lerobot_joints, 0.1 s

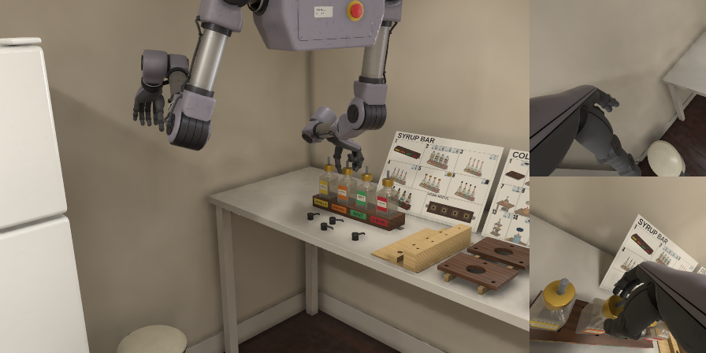R joints -4 -6 80 -44 -82 101, 355 -334 168, -1 0 -100, -5 -100 0, 45, tips 15 17 124, 23 77 126, 5 77 126, -11 41 63, -27 38 58. L joints -5 21 128 15 -84 13, 430 331 396, 0 0 -100, -100 0 0, 96, tips 15 12 123, 26 -105 124, 5 -106 125, -16 -106 122, -40 -102 103. Torso joints 732. Base. Camera -1183 706 703, 87 -40 -29, -43 -90 -4
{"right_j1.pos": -4.2, "right_j2.pos": -5.9, "right_j3.pos": 80.2, "right_j4.pos": -43.5, "right_j5.pos": -81.6, "right_j6.pos": 101.5, "right_grip.pos": 47, "right_thumb_x.pos": 15.0, "right_thumb_y.pos": 17.1, "right_thumb_z.pos": 124.4, "right_index_x.pos": 23.2, "right_index_y.pos": 76.8, "right_index_z.pos": 125.6, "right_middle_x.pos": 5.0, "right_middle_y.pos": 77.1, "right_middle_z.pos": 125.5, "right_ring_x.pos": -11.4, "right_ring_y.pos": 40.8, "right_ring_z.pos": 63.3, "right_little_x.pos": -27.1, "right_little_y.pos": 37.6, "right_little_z.pos": 58.1, "left_j1.pos": -5.3, "left_j2.pos": 20.5, "left_j3.pos": 128.4, "left_j4.pos": 15.2, "left_j5.pos": -84.4, "left_j6.pos": 12.6, "left_grip.pos": 100, "left_thumb_x.pos": 15.0, "left_thumb_y.pos": 12.0, "left_thumb_z.pos": 123.1, "left_index_x.pos": 25.9, "left_index_y.pos": -105.4, "left_index_z.pos": 124.4, "left_middle_x.pos": 5.0, "left_middle_y.pos": -106.2, "left_middle_z.pos": 125.3, "left_ring_x.pos": -16.1, "left_ring_y.pos": -106.3, "left_ring_z.pos": 121.7, "left_little_x.pos": -39.7, "left_little_y.pos": -102.0, "left_little_z.pos": 103.2, "t1.pos": 731.6, "forward.pos": 0.0, "left.pos": 0.0, "turn_left.pos": 0.0}

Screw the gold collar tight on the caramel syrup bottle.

{"right_j1.pos": -12.4, "right_j2.pos": -3.9, "right_j3.pos": 88.1, "right_j4.pos": -41.3, "right_j5.pos": -63.4, "right_j6.pos": 78.3, "right_grip.pos": 46, "right_thumb_x.pos": 15.0, "right_thumb_y.pos": 16.5, "right_thumb_z.pos": 124.5, "right_index_x.pos": 23.2, "right_index_y.pos": 77.0, "right_index_z.pos": 125.6, "right_middle_x.pos": 5.0, "right_middle_y.pos": 75.9, "right_middle_z.pos": 125.5, "right_ring_x.pos": -11.5, "right_ring_y.pos": 40.2, "right_ring_z.pos": 66.0, "right_little_x.pos": -27.2, "right_little_y.pos": 37.6, "right_little_z.pos": 59.3, "left_j1.pos": -5.3, "left_j2.pos": 20.5, "left_j3.pos": 128.4, "left_j4.pos": 15.0, "left_j5.pos": -84.4, "left_j6.pos": 12.6, "left_grip.pos": 100, "left_thumb_x.pos": 15.0, "left_thumb_y.pos": 11.9, "left_thumb_z.pos": 123.1, "left_index_x.pos": 25.9, "left_index_y.pos": -105.4, "left_index_z.pos": 124.4, "left_middle_x.pos": 5.0, "left_middle_y.pos": -106.2, "left_middle_z.pos": 125.3, "left_ring_x.pos": -16.1, "left_ring_y.pos": -106.3, "left_ring_z.pos": 121.7, "left_little_x.pos": -39.7, "left_little_y.pos": -102.0, "left_little_z.pos": 103.2, "t1.pos": 731.6, "forward.pos": -0.2, "left.pos": 0.1, "turn_left.pos": 0.0}
